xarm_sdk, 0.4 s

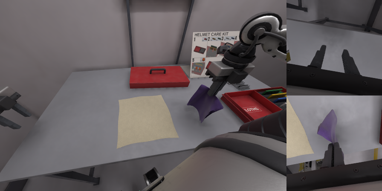R 223 -410 157, 1 1 -100, -36 -93 -1, 2. L 502 279 92, 0 0 -100, 92 -40 0, 41. Base. Head -28 45. Camera 111 -39 414, 62 -34 -70, -48 -88 0
right.set_servo_cartesian([223.3, -410.4, 157.4, -179.6, -0.2, -20.9])
right.set_gripper_position(19)
left.set_servo_cartesian([502.3, 278.6, 92.5, 179.8, 0.2, 66.2])
left.set_gripper_position(318)
base.move(0.0, 0.0, 0.0)
head.move(-28.5, 44.8)

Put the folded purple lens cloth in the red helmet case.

right.set_servo_cartesian([189.7, -499.8, 156.4, -180.0, 0.1, -20.4])
right.set_gripper_position(0)
left.set_servo_cartesian([502.3, 278.6, 91.9, 179.8, 0.1, 66.2])
